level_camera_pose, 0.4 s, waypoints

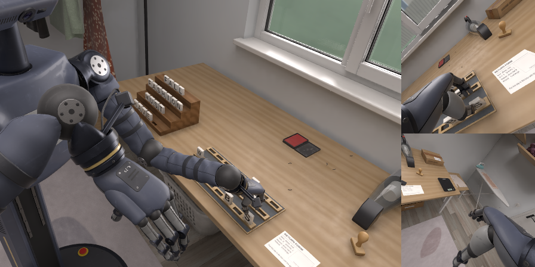R -52 422 328, 0 100 0, 93 0 -36, 96, tips 15 -12 123, 21 106 124, 4 106 125, -13 107 122, -28 104 102. L 229 801 723, 6 100 4, -80 7 -59, 25, tips 15 -27 125, 23 -67 126, 6 -67 126, -10 -41 66, -22 -39 60. Base. Camera 1646, 4 58 82, 100 -8 0
R487605332500600500593500464096t500500500i500500500m500500500r500500500l500500500 L557700431506600504420507441025t500500500i500500500m500500500r500500500l500500500 B500500500

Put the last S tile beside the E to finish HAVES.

L557708431507600505420508441024t500499500i500501500m500502500r500500499
